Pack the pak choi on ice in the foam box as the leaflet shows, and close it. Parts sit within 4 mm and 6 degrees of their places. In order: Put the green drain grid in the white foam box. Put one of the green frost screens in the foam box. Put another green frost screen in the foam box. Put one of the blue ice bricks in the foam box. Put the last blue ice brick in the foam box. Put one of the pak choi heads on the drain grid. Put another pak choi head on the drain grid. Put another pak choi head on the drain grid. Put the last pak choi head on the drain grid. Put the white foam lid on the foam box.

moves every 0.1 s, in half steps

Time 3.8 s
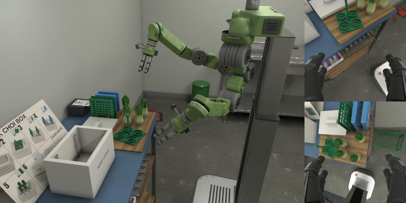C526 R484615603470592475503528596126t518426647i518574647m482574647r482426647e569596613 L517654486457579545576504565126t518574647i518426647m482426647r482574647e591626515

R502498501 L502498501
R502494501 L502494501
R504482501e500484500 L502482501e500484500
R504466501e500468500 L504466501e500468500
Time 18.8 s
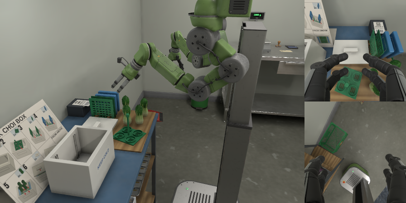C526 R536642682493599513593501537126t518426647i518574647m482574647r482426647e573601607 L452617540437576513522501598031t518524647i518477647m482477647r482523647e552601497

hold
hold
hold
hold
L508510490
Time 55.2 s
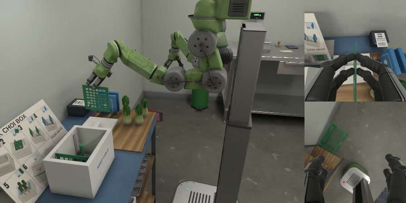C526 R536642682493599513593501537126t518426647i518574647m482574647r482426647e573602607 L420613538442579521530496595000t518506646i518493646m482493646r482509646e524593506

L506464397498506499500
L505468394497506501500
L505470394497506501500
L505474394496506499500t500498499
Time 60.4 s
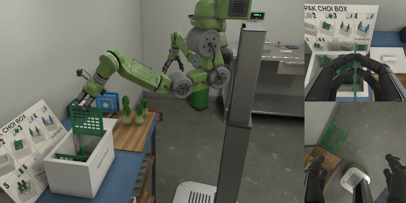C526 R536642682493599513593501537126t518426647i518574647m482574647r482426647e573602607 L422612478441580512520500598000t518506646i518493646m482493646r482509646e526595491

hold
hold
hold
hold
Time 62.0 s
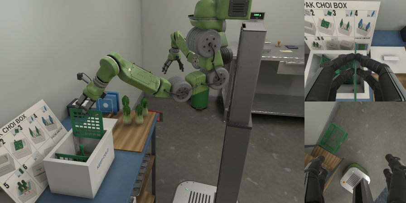C526 R536642682493599513593501537126t518426647i518574647m482574647r482426647e573602607 L422615478441580512520500598000t518506646i518493646m482493646r482509646e526599490

L503524499503500499500
L501552498507500498500
L499580496511500497500
L498594493513500498500
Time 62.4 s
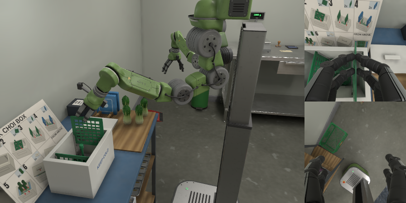C526 R536642682493599513593501537126t518426647i518574647m482574647r482426647e573602607 L422628478442580517520494598000t518506646i518493646m482493646r482509646e527602490

L500596494514500496500
L500584494514500496500
L501560496
L503540499
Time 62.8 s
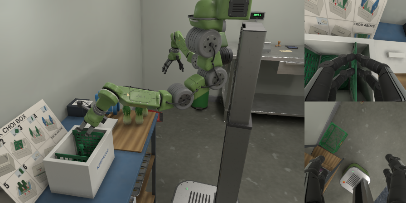C526 R536641682493599514593501537126t518426647i518574647m482574647r482426647e573602607 L421644477444580523520486597000t518506646i518493646m482493646r482509646e527607489

L502524501
L502516501
L503506499
hold
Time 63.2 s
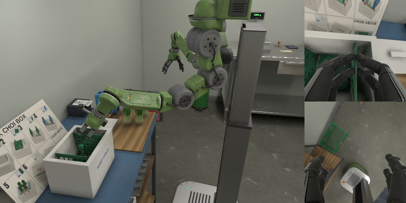C526 R536642682493599513593501537126t518426647i518574647m482574647r482426647e573602607 L421647477444580523520487597000t518506646i518493646m482493646r482509646e528608490

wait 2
Lt500499499i500503499m500503499
L502498501t500503500i500499500m500499500r500500499
Lt500507500i500494500m500494500r500503500
Lt500507500i500493500m500493500r500505500
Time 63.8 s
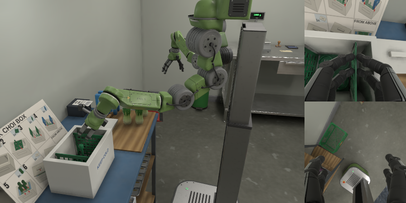C526 R536642682493599513593501537126t518426647i518574647m482574647r482426647e573602607 L421647477444580522520487597004t518511646i518490646m482490646r482511646e528608490

L503498499502500501500i500494501
Li500497501
L503490499e496506499
L502476501
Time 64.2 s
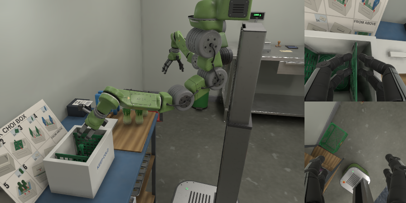C526 R536642682493599513593501537126t518426647i518574647m482574647r482426647e573602607 L422646477444579523520486597012t518514646i518486647m482486646r482514646e528609490

L501460503
L501454504
L501456523
L502464553
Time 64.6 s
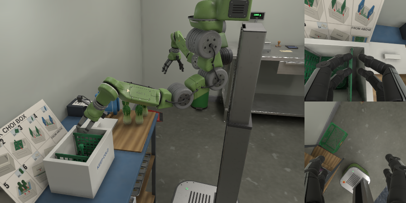C526 R536641682493599514593501537126t518426647i518574647m482574647r482426647e573602608 L421637480444579523520486597012t518514646i518486647m482486646r482514646e527607490

L501478582501500498500
L501486601
L500490609
L502494612
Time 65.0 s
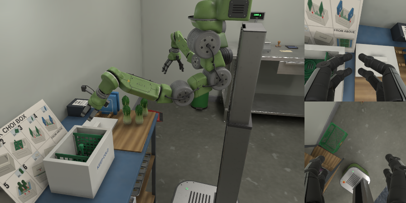C526 R536642682494599513593501537126t518426647i518574647m482574647r482426647e573602608 L421634501444580523520486597012t518514646i518486647m482486646r482514646e529606495

L500498609501500498500
L500502609
L500502609503500499500
L500504609
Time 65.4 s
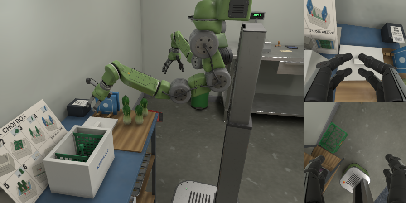C526 R536642682493599514593501537126t518426647i518574647m482574647r482426647e573602608 L421635525445580523519485597012t518514646i518486647m482486646r482514646e529606500

L500502609
L502504612
L502504610503500499500
L500506609
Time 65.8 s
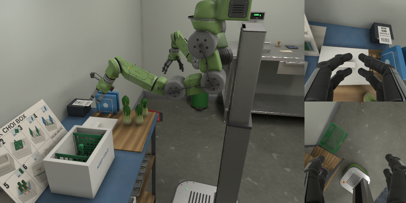C526 R536642682493599513593501537126t518426647i518574647m482574647r482426647e573602607 L420636548446581523518485597012t518514646i518486647m482486646r482514646e525605506

L500506609
L500508609
L501508608503500499500
L501508608
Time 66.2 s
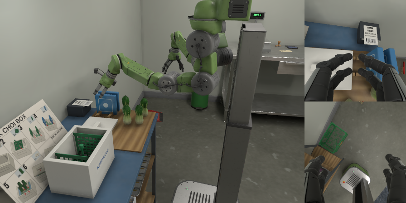C526 R536642682493599513593501537126t518426647i518574647m482574647r482426647e573602607 L420638571446581523518484597012t518514646i518486647m482486646r482514646e519602516

L502508606
L501510601
L502508585501500498500
L501506561
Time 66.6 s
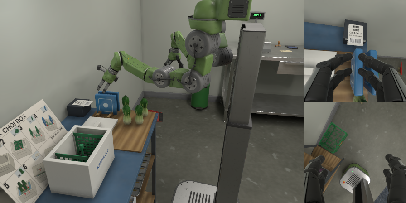C526 R536642682493599513593501537126t518426647i518574647m482574647r482426647e573602607 L420640591447582523518484597012t518514646i518486647m482486646r482514646e513598527

L502502534
L503500511502502501500
hold
hold
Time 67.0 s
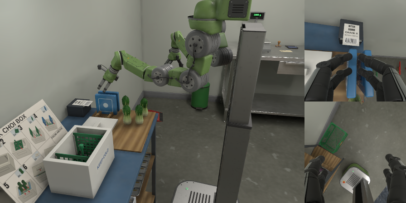C526 R536642682493599513593501537126t518426647i518574647m482574647r482426647e573602607 L420640595447582524518484597012t518514646i518486647m482486646r482514646e512597530

hold
hold
hold
L499500496
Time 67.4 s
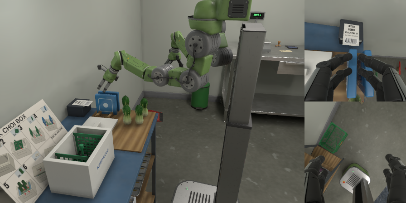C526 R536642682493599513593501537126t518426647i518574647m482574647r482426647e573602607 L420641595447582524518483597012t518514646i518486647m482486646r482514646e512597530

hold
L499498496
hold
hold
L503504497t500504500i500497500m500497500r500503500
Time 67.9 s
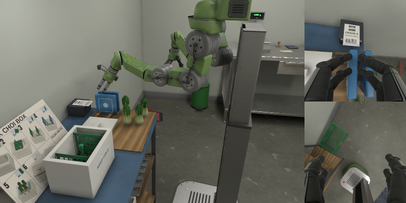C526 R536642682493599513593501537126t518426647i518574647m482574647r482426647e573602607 L420641594447582524518483597012t518514646i518486647m482486646r482514646e512597530

L503510497t500509500i500491500m500491500r500509500
L503512497t500510500i500490500m500490500r500510500
L501512496
L503514497
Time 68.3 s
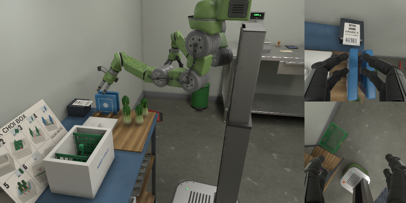C526 R536642682493599513593501537126t518426647i518574647m482574647r482426647e573602607 L420643594447581524518484597031t518524646i518477647m482477646r482523646e512598530

L503514497
L503518497
L501524496
L501530496
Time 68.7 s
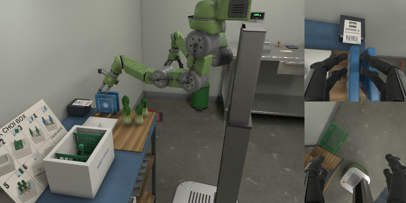C526 R536642682493599513593501537126t518426647i518574647m482574647r482426647e573602607 L420647594447582524518484597033t518525646i518476647m482475646r482525646e512600529

L501530496499500502500
L501518496
hold
hold
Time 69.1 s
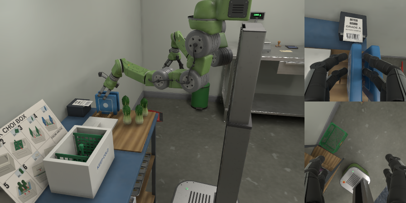C526 R536642682493599513593501537126t518426647i518574647m482574647r482426647e573602607 L420651594447581524519484597033t518525646i518476647m482475646r482525646e513601529

Lm500508500
Lr500491501
Lm500507500r500493502
Lr500492501
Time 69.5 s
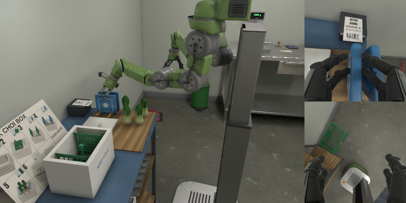C526 R536642682493599513593501537126t518426647i518574647m482574647r482426647e573602607 L420651594447581524519484597033t518525646i518476647m482481647r482521648e513601529

Lm500504500r500489499
Lm500507500r500486497
Lm500510498r500484494
Lm500514497r500487495
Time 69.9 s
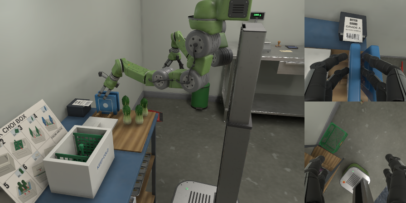C526 R536642682493599513593501537126t518426647i518574647m482574647r482426647e573602607 L420651594447581524519484597033t518525646i518476647m482480648r482517648e513601529

L501502498m500517494r500489495
Lr500491496
hold
hold
